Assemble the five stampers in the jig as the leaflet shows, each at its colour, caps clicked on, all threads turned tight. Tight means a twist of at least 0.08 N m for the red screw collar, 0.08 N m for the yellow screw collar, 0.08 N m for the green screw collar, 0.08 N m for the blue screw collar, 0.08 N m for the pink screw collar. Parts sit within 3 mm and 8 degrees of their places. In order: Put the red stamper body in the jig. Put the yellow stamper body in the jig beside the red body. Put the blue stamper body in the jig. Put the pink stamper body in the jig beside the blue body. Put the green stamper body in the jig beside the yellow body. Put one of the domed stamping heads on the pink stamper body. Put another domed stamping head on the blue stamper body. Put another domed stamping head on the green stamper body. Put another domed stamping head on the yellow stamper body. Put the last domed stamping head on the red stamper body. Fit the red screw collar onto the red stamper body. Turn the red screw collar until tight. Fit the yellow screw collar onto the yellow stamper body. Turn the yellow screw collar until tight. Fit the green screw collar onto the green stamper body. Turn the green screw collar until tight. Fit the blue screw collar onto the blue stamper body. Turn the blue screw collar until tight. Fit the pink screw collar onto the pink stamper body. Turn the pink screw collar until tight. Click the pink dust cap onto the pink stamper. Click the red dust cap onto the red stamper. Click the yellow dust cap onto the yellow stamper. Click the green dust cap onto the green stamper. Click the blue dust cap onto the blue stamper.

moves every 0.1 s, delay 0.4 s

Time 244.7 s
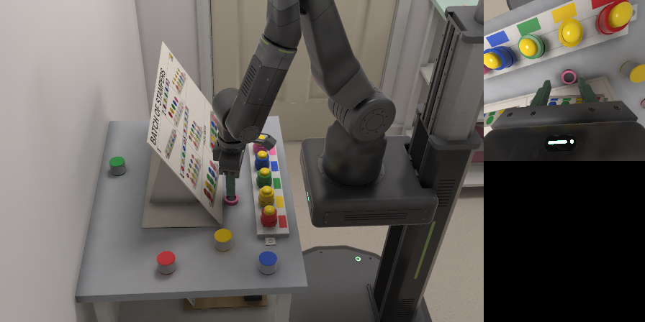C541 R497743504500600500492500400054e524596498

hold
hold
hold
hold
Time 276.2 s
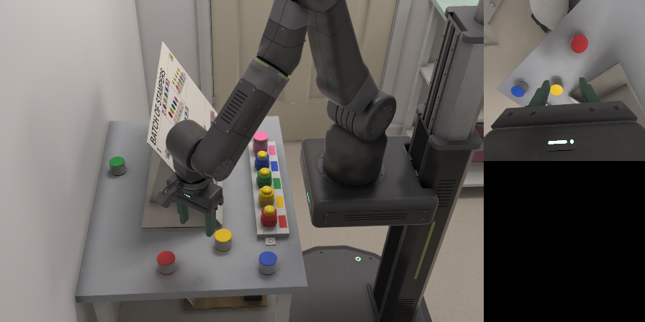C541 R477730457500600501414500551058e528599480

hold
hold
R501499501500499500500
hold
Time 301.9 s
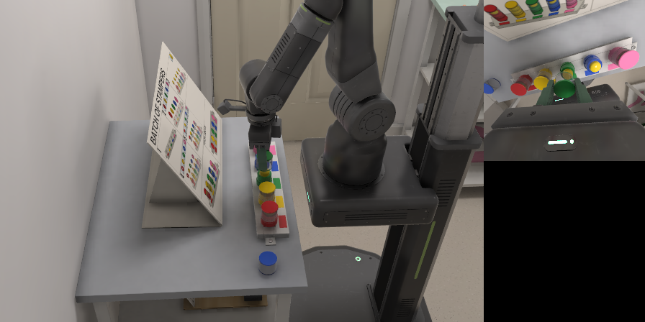C541 R517730513509600498513501599039e547586509

hold
R499500500
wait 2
R500500501
hold
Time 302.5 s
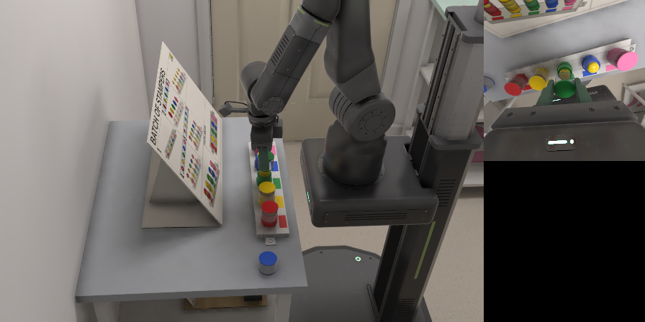C541 R518731514509600499511500599039e546586508

R500500500
R500504500
R500510501
R499513501500501500500
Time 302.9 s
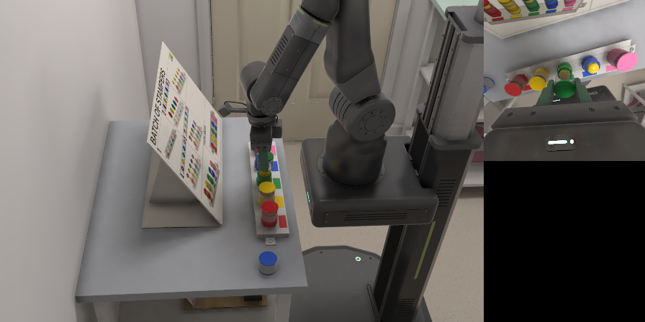C541 R517731514509600499511500599039e545586508

R500512501500504500500
R500508501500511500500
R500505501500519500500
R501503500500526500500
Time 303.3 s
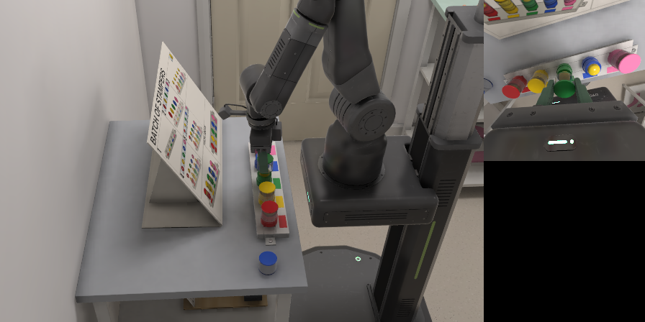C541 R517734514509600499511500599039e542587507

R501502500500530501500
R501503500500532500500
R500502500500531500500
R500501500500528500500
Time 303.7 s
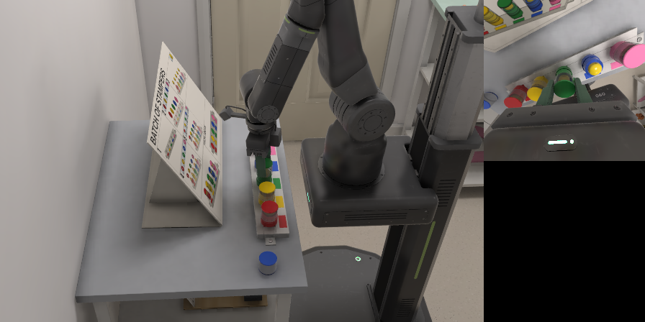C541 R517737515509600498527500596039e536590506

R501502500500523500500
R501504500500516500500
R500506500500510500500
R500508500500506500500
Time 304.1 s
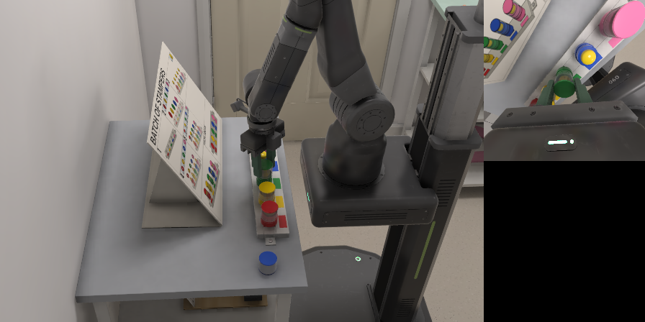C541 R517738514506600494570500571039e534590507

R500510500
R500510500
R500509500
R500509500
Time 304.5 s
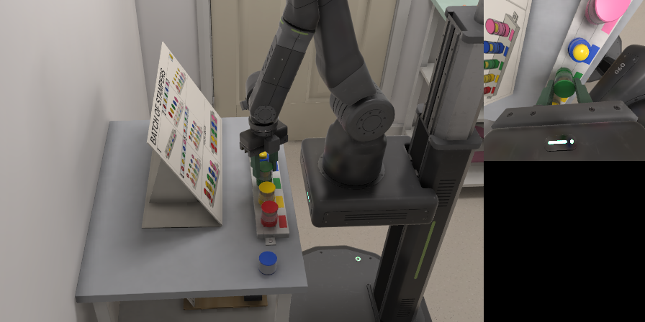C541 R517740514505600493584500554039e532591507

hold
R500506500
R500502500
R500498500
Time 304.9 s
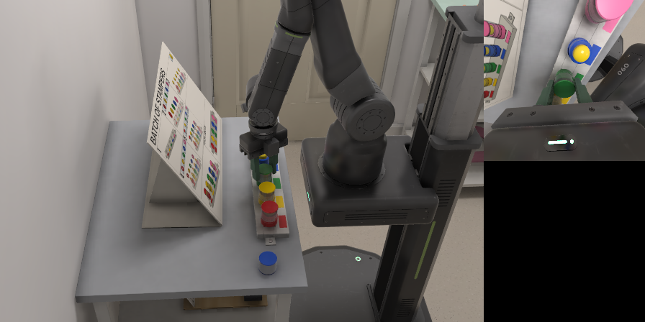C541 R517742514504600492585500553039e528593506

R501495500
R501494500
hold
hold
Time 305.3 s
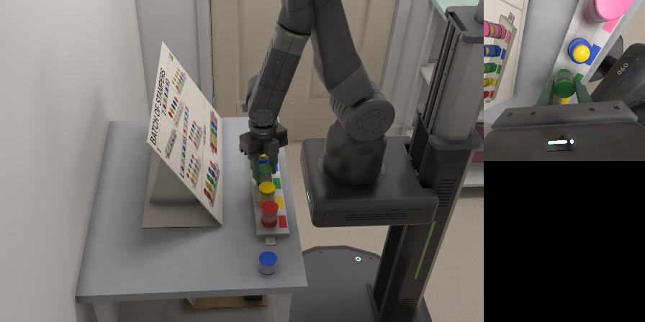C541 R517742514505600492585500553039e528593506

hold
R500503500
R500506500500500500512
R500505500
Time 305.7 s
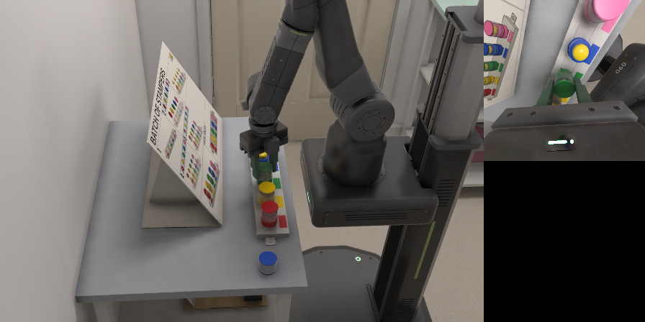C541 R517741514504600493585500553039e531591507

hold
hold
R501498500
R501488499
R500477495500500500507
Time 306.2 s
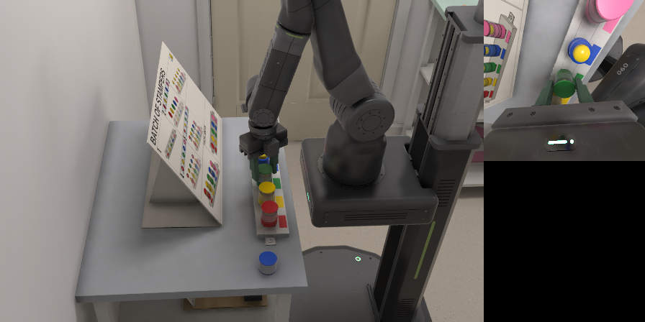C541 R517742514505600493585500553051e528593506

R501474482
R501478467501499501500
R501486451502499501500
R500492441502499501500
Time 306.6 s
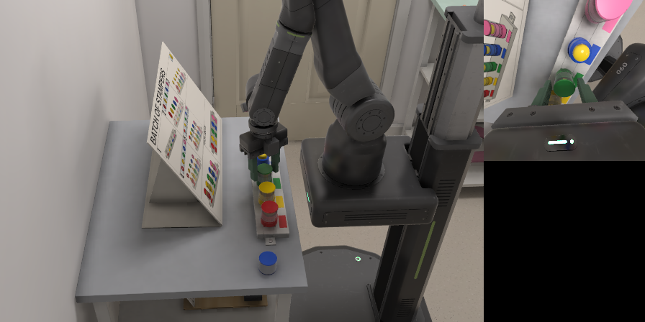C541 R517740514505600493585500553051e531591506

R500497436502500501500
R501500435501500501500
R501504435501499501500
R501507437501499501500
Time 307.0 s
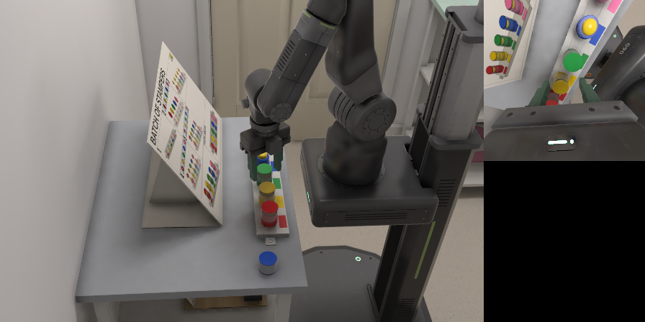C541 R517731501503600495584500554058e548586504

R501512441501499501500
R500517448501499501500
R499520463
R500520478
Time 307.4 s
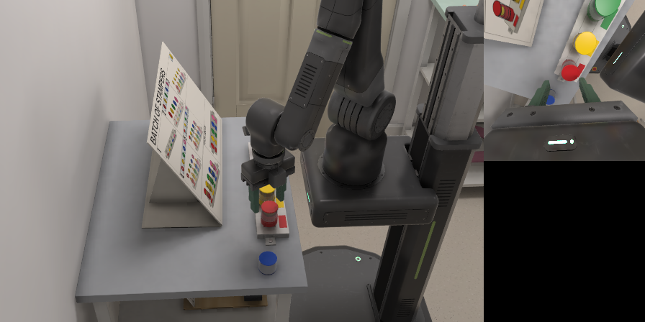C541 R518731474501600498584500554058e551588492

R500513492
hold
R500500501
hold
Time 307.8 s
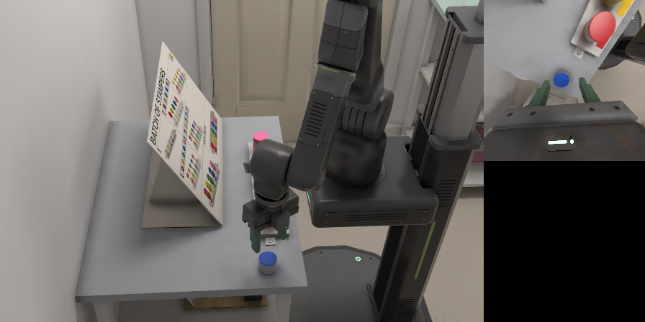C541 R518737452500600500583500556058e549594475

R500501500
R500511501
R500520502
R499521502
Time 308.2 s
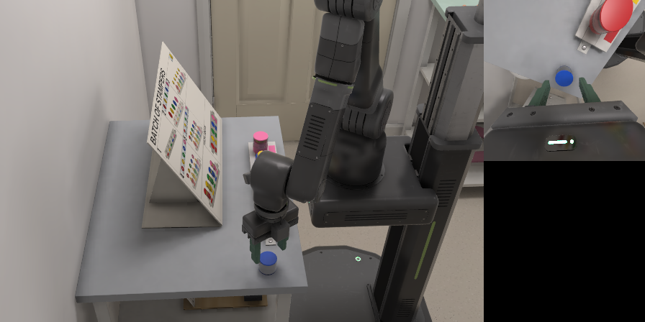C541 R518741450500600500583500555058e547596470

R499517501
R500510501
R501505501500500500460
R501501501500500500460
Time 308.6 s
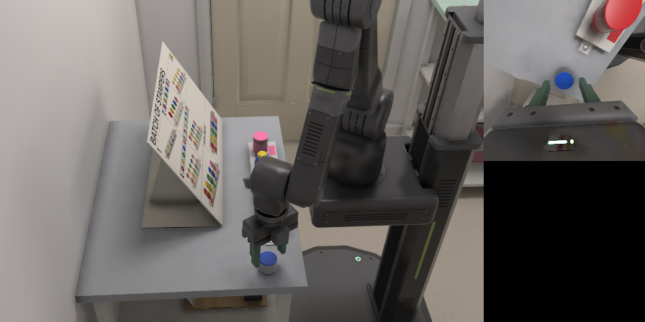C541 R518745450500600500583500556058e545599466

R500500501500500500460
hold
R500500501500500500460
hold
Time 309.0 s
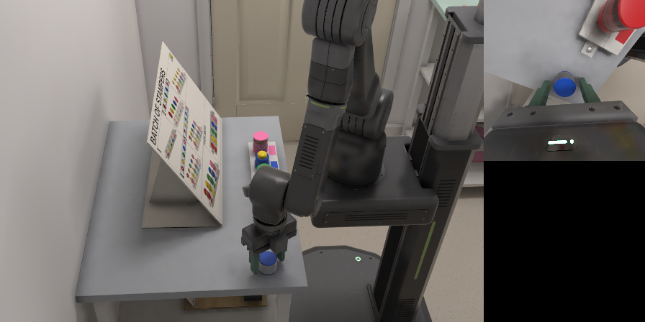C541 R518750450500600500583500555058e542603461

R500498501
R500486503
R500473509
R499463523
R497460538
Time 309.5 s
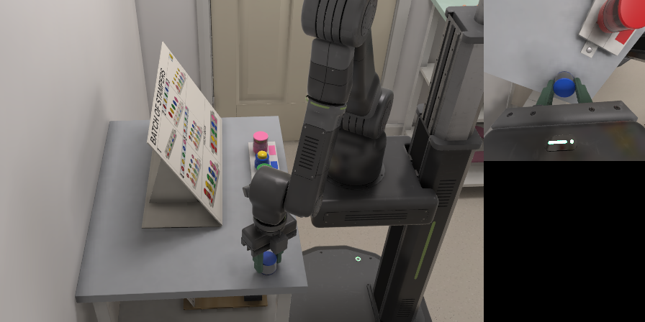C541 R518750450500600500583500555039e542603461

R496462550
R497469556
R498480561
R499491564
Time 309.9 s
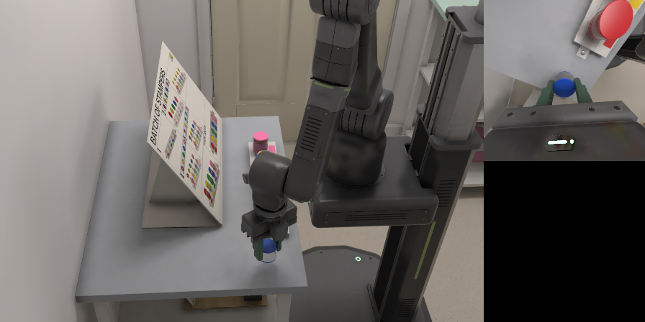C541 R518741454500600500583500556039e546596472

R500497566
R500499566
R501500566
R501500565
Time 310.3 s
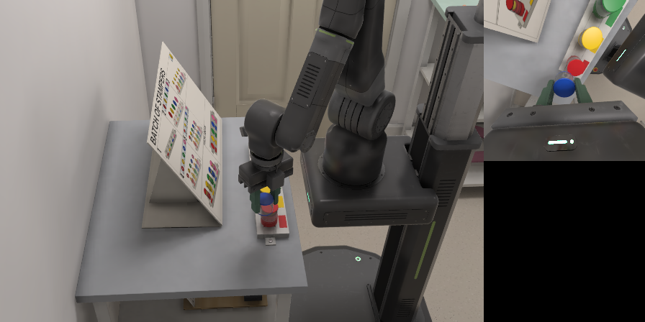C541 R516727477500600499583500555039e553586496

R501502562
R500505556
R500511542
R500514526
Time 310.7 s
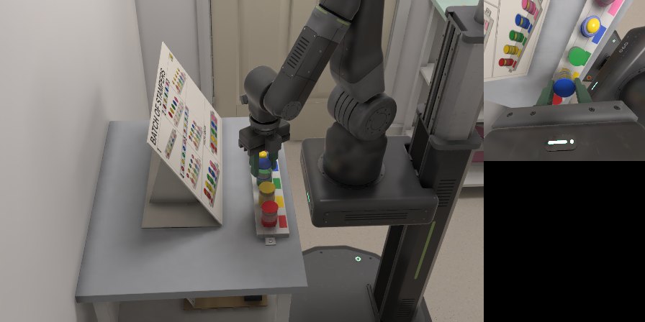C541 R516726505500600499583500555039e555584508

R499511512
hold
hold
R501500500
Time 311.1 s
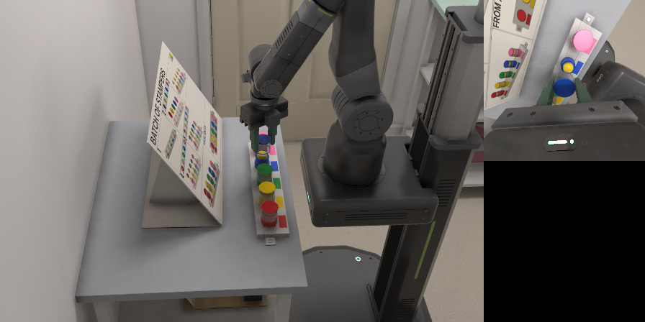C541 R516729528500600499583500555039e550585515

R501501500
R501506500
R501512500500501500500
R500513500500503500500
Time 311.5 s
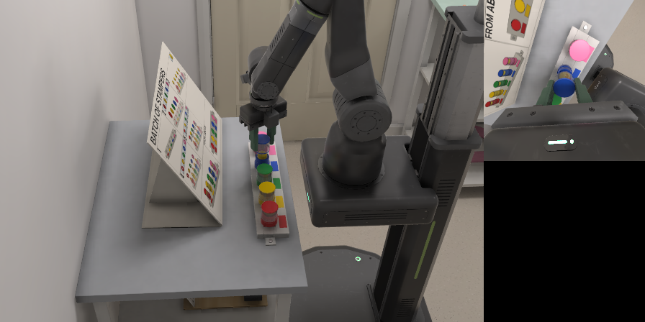C541 R516731531500600500583500556039e545586516

R500510500500507500500
R501506499500515500500
R500504499500523501500
R500503500500528500500
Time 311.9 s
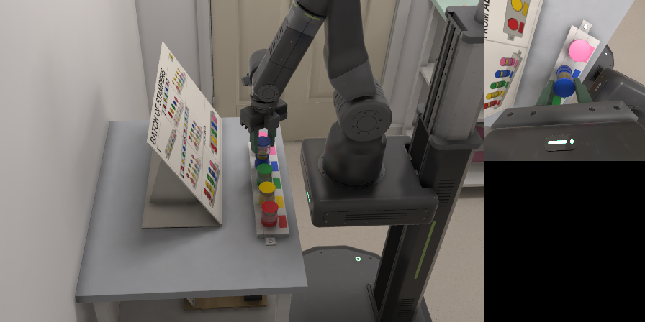C541 R516734531500600500583500555039e540587516

R500502500500531500500
R500501500500532500500
R501501500500530500500
R500502500500525500500
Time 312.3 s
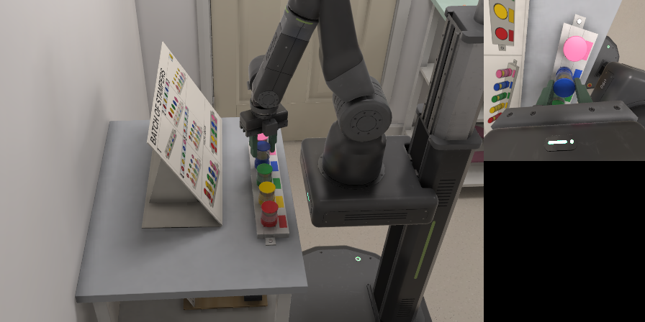C541 R516737531500600500593500536039e535589515

R500503500500520500500
R500505500500513500500
R501507500500508500500
R500509500
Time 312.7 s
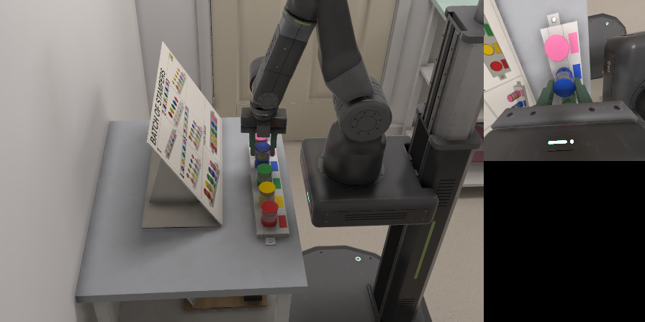C541 R516738531500600500600500492039e533590515

R501510500500501500500
R500509500
R501509500
R501509500
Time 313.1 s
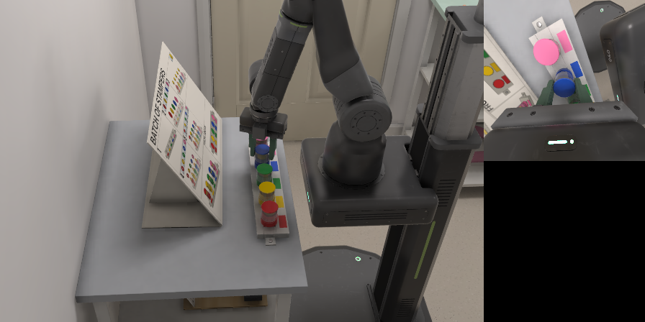C541 R516740531500600500595500470039e529591515

hold
R501504500
R501499500
R501496500
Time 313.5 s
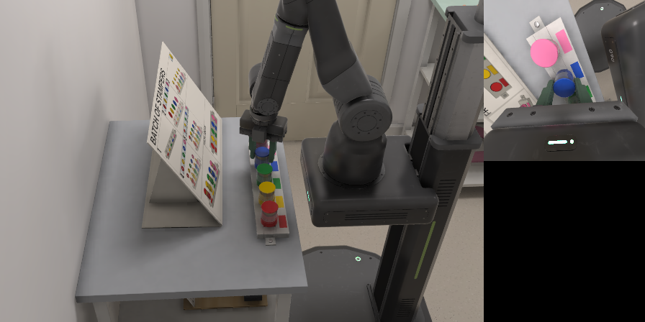C541 R516742531500600500595500469039e526593515

R501494500
hold
hold
hold
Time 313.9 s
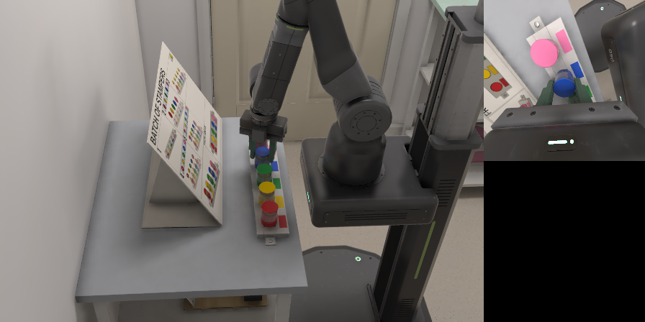C541 R516742531500600500595500469039e526593515

R501502500
R501504500500500500512
hold
R501501500
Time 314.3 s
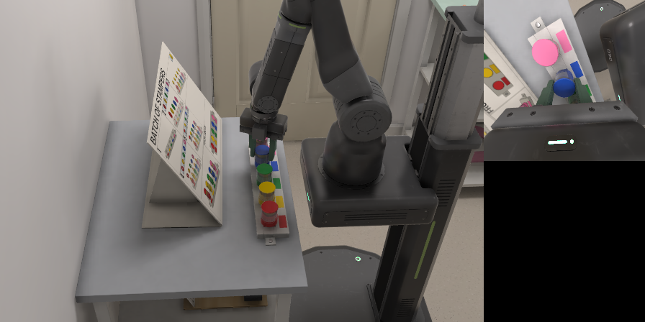C541 R516741531500600500595500469039e529592515

hold
R500498500
R500488500
R499476499500503500519
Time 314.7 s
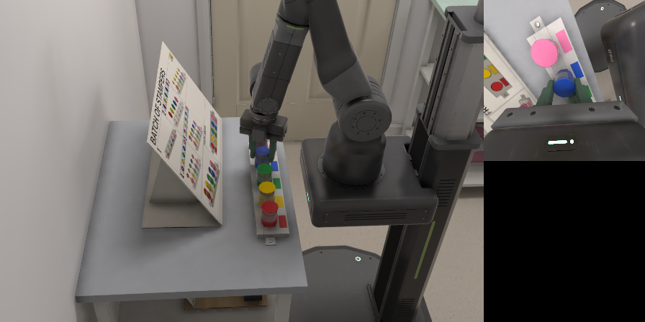C541 R516742531500600500595500469049e527593515

R497462496500513500500
R493454493500524500500
R491454492500531500500
R490461492500533500500
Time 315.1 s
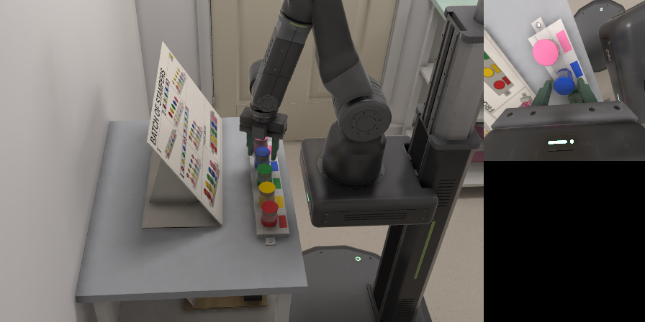C541 R516738531500600500595500469061e530591515

R491476493500527499500
R494491495500519499500
R497499497500510500500
R499500499
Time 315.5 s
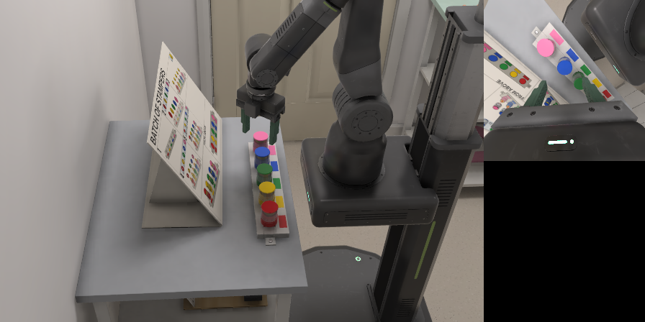C541 R513720528499600500578501437070e559584516

hold
hold
hold
hold
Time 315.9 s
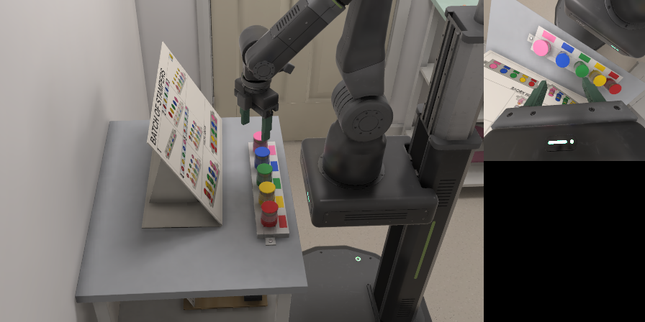C541 R511716526500600500561500421070e566583516

hold
hold
hold
hold
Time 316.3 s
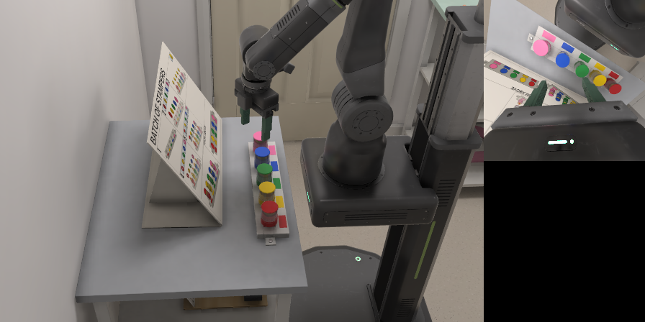C541 R511716526500600500561500421070e566583516

hold
hold
hold
hold
